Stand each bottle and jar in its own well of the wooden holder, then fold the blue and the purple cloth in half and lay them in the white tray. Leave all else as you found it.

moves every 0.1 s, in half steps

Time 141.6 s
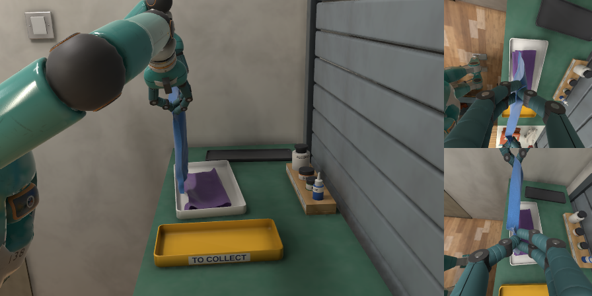C518 R469556493502576565598486513000t500495643i512506645m488505645e459519381 L463553544513597481598490515000t500506646i512498647m488495647e399540576

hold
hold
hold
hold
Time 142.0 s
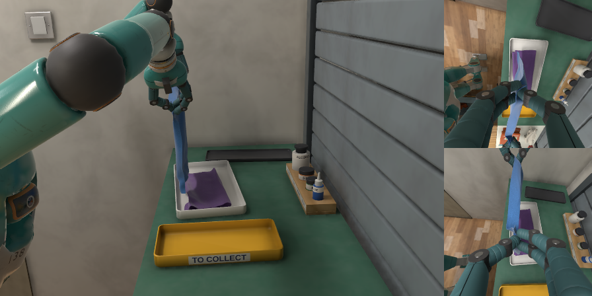C518 R469556493502576565598486513000t500495643i512506645m488505645e459519381 L463553544513597481598490515000t500506646i512498647m488495647e399540576

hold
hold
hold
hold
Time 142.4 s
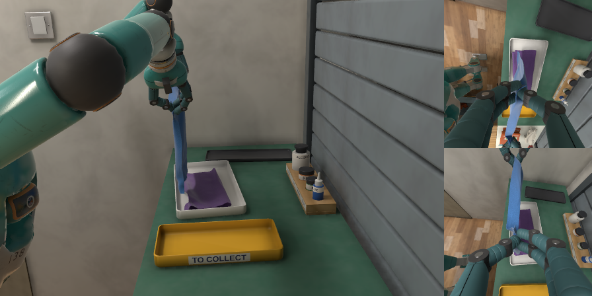C518 R469556493502576565598486513000t500495643i512506645m488505645e459519381 L463553544513597481598490515000t500506646i512498647m488495647e399540576

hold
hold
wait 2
R498516498500502500500 L497516497500500498500
R497532497500502498500 L495532497
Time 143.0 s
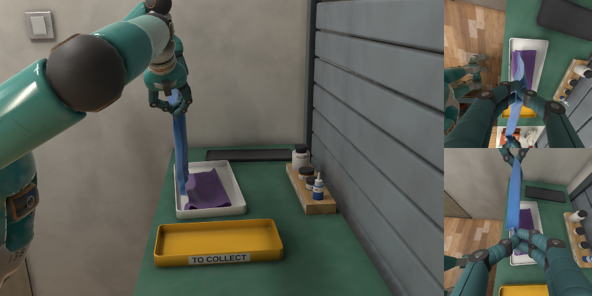C518 R469558493503576565598486512000t500495643i512506645m488505645e459520381 L463555543514597481598489515000t500506646i512498647m488495647e398540577

R507544497501504496500 L506542499501498496500
R522548501501504496500 L522546503501498494500
R540554505501504496500 L538554506502498492500
R554560508501504494500e512524511 L550560507502498492500
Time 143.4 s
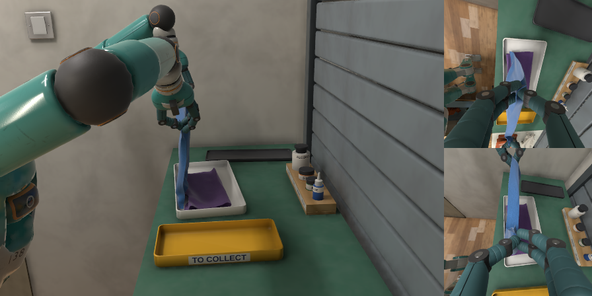C518 R475569494507576565598483509000t500495643i512506645m488505645e461524380 L469565544518597482597484516000t500506646i512498647m488495647e395542578

R561564509502506492500e514528513 L559564509500498492500
R563566510500506492500e515534516 L563564510500498492500
R565566510499506494500e515538516 L563564510502498490500
R565566510501506494500e515540518 L563566510502498490500
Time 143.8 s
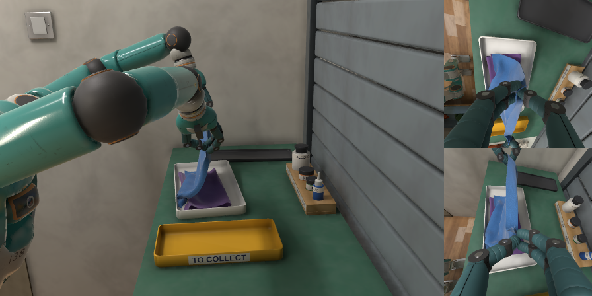C518 R489583496513575565597478505000t500495643i512506645m488505645e464531384 L482579546524595483596479517000t500506646i512498647m488495647e400547578

R560560507502506492500 L558560508502496490500
R552552507502504492500 L549552509502496492500
R538538504 L538538506501498494500e513510497
R526528504500502498500 L526526504e513508497
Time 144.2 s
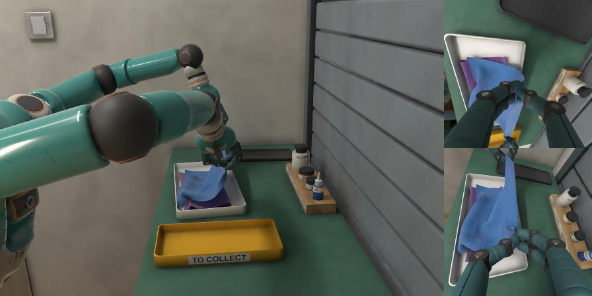C518 R499593497518574565597474503000t500495643i512506645m488505645e467539387 L492590547529594484595474519000t500506646i512498647m488495647e405551577

R514512501500502498500 L514510503501500496500e504504499
L504504501
hold
hold
R500500500
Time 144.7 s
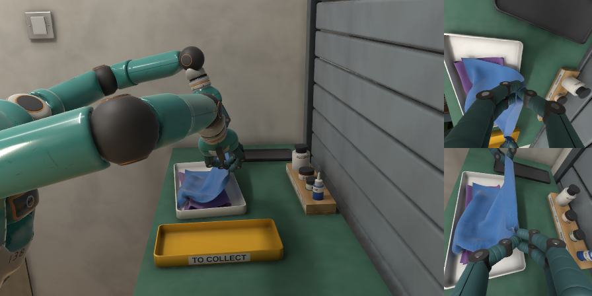C518 R500594497519574565596473502000t500495643i512506645m488505645e467540388 L493590547530594484594473519000t500506646i512498647m488495647e405552577

R502500500
R510498502 L508498502
R520494504 L518494502
R530490504 L528492504
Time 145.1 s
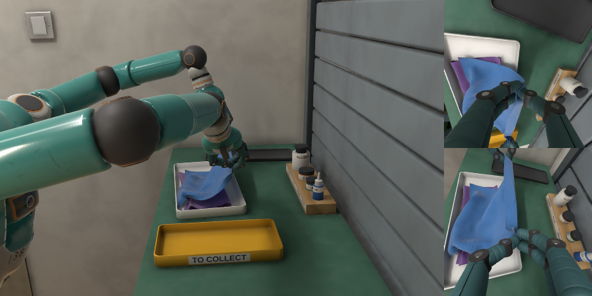C518 R503593498519574565596473502000t500495643i512506645m488505645e467541389 L496590547530594484594473519000t500506646i512498647m488495647e407552576

R538490504 L532492505
R540488505 L534490505
R538488506 L532490505
R530490504 L526492504
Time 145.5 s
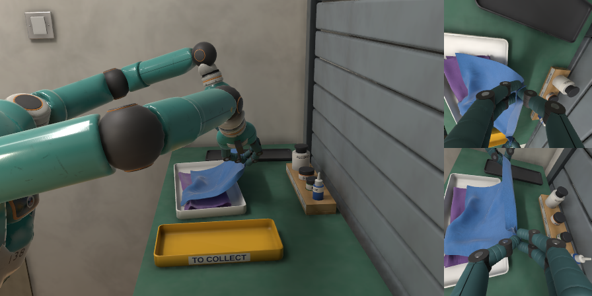C518 R510591499519574565596473503000t500495643i512506645m488505645e468544392 L502588548530594484595473519000t500506646i512498647m488495647e414554573

R522494503 L520494502
R510496502
R504498501
hold
hold
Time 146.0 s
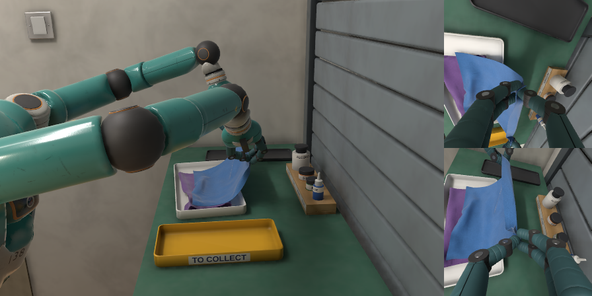C518 R513590499519574565596473502000t500495643i512506645m488505645e468545394 L504587549530594484594473519000t500506646i512498647m488495647e417554572

hold
R486512499500504498500 L487512501501500496500
R472526498499508494500e496476483 L473528500504500493500
R453538498498512489500 L457542499505500489500
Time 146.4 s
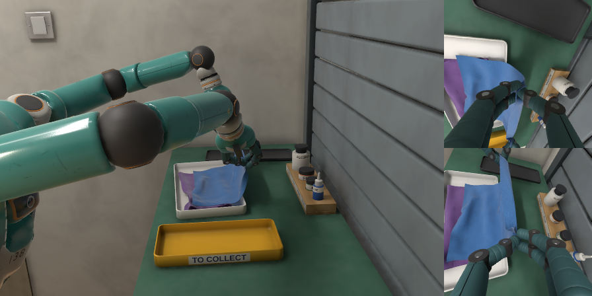C518 R509594499524573564595470499000t500495643i512506645m488505645e467543392 L501591549534593486593469518000t500506646i512498647m488495647e412555574

R441548497499514487500 L447552497505502487500
R435554496499516487500 L444558496505502485500
R434556494499516487500 L442560494505502485500
R436552494499514487500 L444556494505502485500
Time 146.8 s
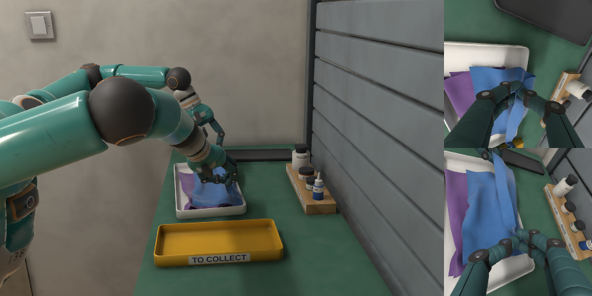C518 R495606497537571560592461490000t500495643i512506645m488505645e465535393 L489603548544589489589458516000t500506646i512498647m488495647e395550580

R442546494501514488500 L446548494505502485500
R447532497502514490500 L450534495503502486500
R449518497500512492500 L454522496502502490500
R455508498500508492500 L460514497502502492500
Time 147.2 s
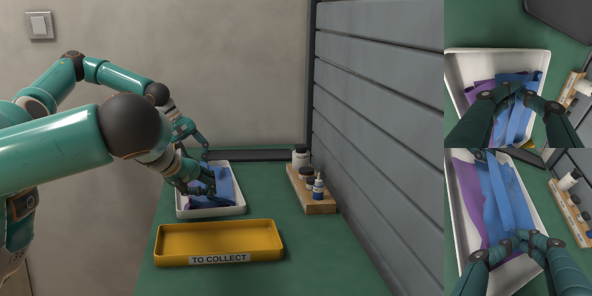C518 R484612496547568556587455482000t500495643i512506645m488505645e466540395 L478610547552585491585450513000t500506646i512498647m488495647e382541579

R466506499501506494500t500509496e499504516 L466510497501500494500
R480504500500504498500t500504498i500495498m500497498e497498512 L480504498501500496500t500490494i500507495m500507495
Rt500495500i500504500m500505500 Lt500502498i500496498m500497498
Rt500489502i500509501m500510501 Lt500510499i500488499m500490499
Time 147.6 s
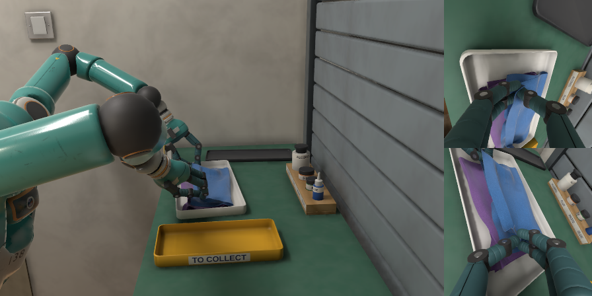C518 R480612496549567555586453480000t500493643i512507645m488507645e466541397 L475611546554584491584447513000t500507644i512495646m488493646e378536578

Rt500488503i500510502m500511502 L502500500t500512500i500487500m500489500
Rt500491502i500508501 Lt500512501i500488500
Rt500496501m500504501 Lt500505501i500494501m500496501
Ri500501500m500501500 Li500498500
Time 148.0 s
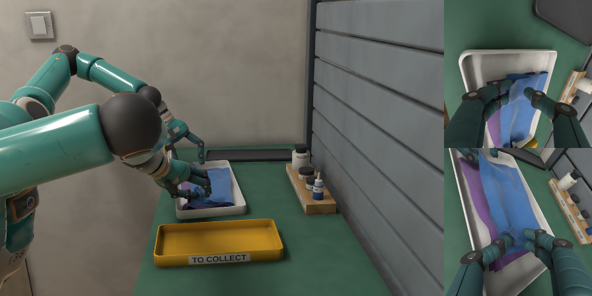C518 R480612496549567555586453480016t500483646i512516647m488516647e466541397 L475611546554584491584447513017t500518645i512483646m488484647e378536578

Lt500499500
Lt500499500i500501500
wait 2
R492490492t500498500i500502500m500502500 L491488502t500502500i500498500m500498500
R485480486 L483474502
R481470486 L479466502
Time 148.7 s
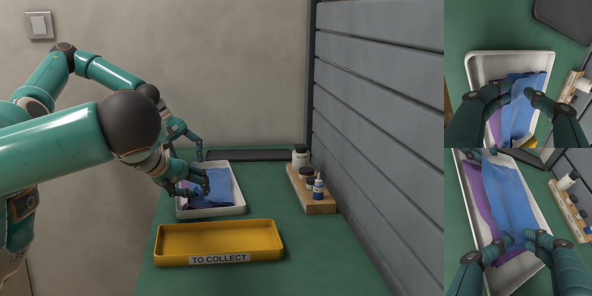C518 R479610495549567556586453480019t500482646i512517647m488517647e466539396 L473608547554584491584448513019t500519645i512483647m488483647e376533577

R479466485t500496500i500504500m500504500 L481464502t500503500i500496500m500496500e471478492
R481458484t500497500 L481456502t500503500
R479448485 L481444502
R473438484e483450482 L473432500
